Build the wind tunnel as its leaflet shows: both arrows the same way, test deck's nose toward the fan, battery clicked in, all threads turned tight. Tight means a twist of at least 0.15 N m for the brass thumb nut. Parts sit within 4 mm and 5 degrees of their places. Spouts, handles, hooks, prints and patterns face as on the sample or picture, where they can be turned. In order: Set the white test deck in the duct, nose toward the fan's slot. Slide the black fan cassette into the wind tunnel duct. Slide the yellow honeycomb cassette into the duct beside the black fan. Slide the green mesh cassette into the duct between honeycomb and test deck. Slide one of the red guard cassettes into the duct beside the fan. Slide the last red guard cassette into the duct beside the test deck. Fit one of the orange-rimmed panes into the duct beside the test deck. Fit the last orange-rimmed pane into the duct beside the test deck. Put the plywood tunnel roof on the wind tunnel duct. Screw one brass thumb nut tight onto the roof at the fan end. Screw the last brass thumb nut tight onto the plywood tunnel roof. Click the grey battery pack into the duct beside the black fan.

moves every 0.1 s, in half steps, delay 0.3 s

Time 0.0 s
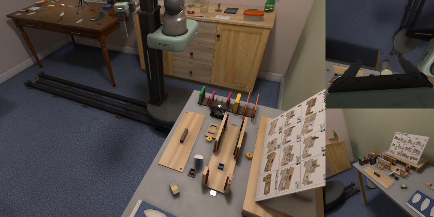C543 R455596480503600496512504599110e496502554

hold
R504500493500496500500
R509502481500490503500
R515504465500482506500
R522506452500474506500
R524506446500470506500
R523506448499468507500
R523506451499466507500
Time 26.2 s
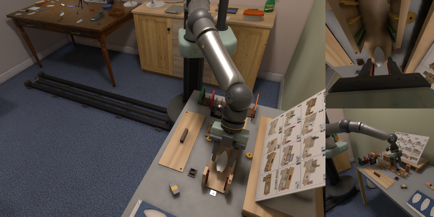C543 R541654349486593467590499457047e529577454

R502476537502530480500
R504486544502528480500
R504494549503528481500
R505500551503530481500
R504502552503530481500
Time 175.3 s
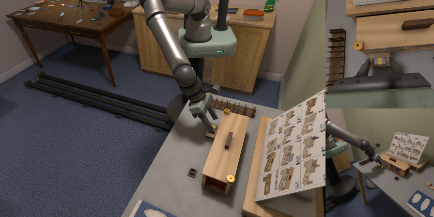C543 R541654394548585478458500409054e483561479

R483438528
R488454519
R492472512
R496484507
hold
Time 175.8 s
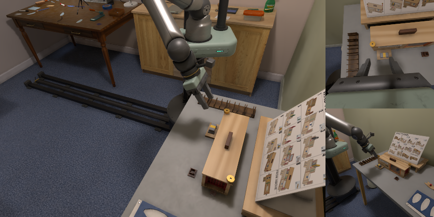C543 R535634402548585478458500409054e480546491

hold
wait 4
R501500499
hold
hold
hold
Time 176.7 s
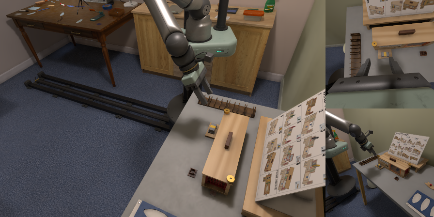C543 R535631404548585478458500409054e480543494

hold
hold
hold
hold
hold
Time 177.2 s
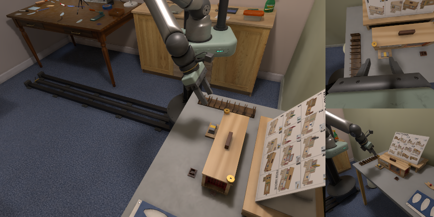C543 R535631403548585478458500409054e480543494

hold
hold
hold
hold
hold
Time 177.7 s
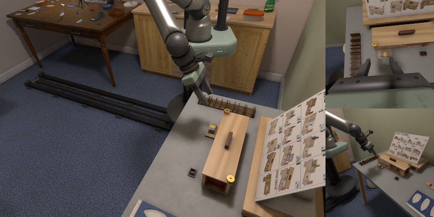C543 R535631403548585478458500409054e480543494

done
